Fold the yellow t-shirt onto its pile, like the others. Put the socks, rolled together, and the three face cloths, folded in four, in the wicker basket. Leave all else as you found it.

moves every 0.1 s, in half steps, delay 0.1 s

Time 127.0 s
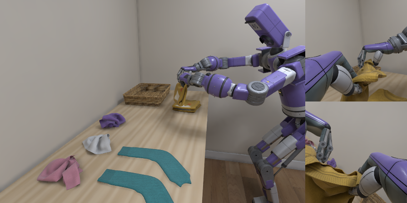C518 R545576603447584488418446482004t516531626i521550626m505550626r488547622e641557668 L552577577510569572560554441003t512467626i517449625m503449627r487452622e622570488

B508469509
B507473508
B506476507
B505479506
B505482506
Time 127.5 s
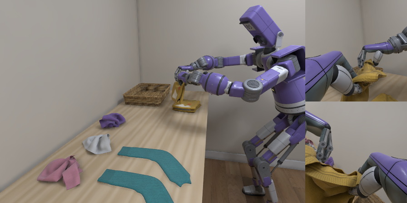C518 R542576613447584487419446480004t516531626i521550626m505550626r488547622e636557682 L550577587508568572562554442003t512467626i517449625m503449627r487452622e623570501

B504485505
B503488504
B502492502
B501495501
hold
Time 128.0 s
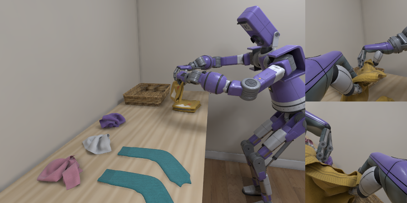C518 R541576617447584486419446479004t516531626i521550626m505550626r488547622e633557688 L549577592507569572563554443003t512467626i517449625m503449627r487452622e623570507

hold
hold
hold
hold
hold
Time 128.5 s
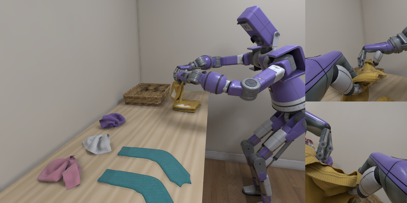C518 R541576617447584486419446478004t516531626i521550626m505550626r488547622e633557688 L549577592507568573563554443003t512467626i517449625m503449627r487452622e623570508

hold
R499500497500494500500 L505500498500494500500
R497500494500488500500 L511500497498488499500
R494500490500482500500 L518500496498482499500
R493498487500476500500 L522500498500478500500
